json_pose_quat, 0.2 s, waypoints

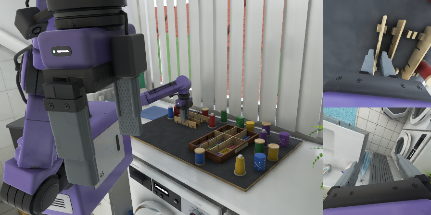R 403 -409 494, 0 0 -100, 0 100 0, 94. L 192 731 53, 0 0 -100, 50 87 0, 20. Base. Camera 546 -631 622, -32 89 -33, 95 31 -7
{"right": {"position": [0.403, -0.409, 0.494], "rotation": [0.001, -0.001, -1.000, -0.001], "gripper": 0.094}, "left": {"position": [0.192, 0.731, 0.053], "rotation": [0.003, -0.257, -0.966, 0.000], "gripper": 0.020}, "base": [0.000, 0.000, 0.000]}

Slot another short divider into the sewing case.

{"right": {"position": [0.402, -0.410, 0.494], "rotation": [0.001, -0.009, -1.000, -0.001]}, "left": {"position": [0.192, 0.731, 0.045], "rotation": [0.002, -0.257, -0.966, -0.001]}, "base": [0.000, 0.000, -0.001]}
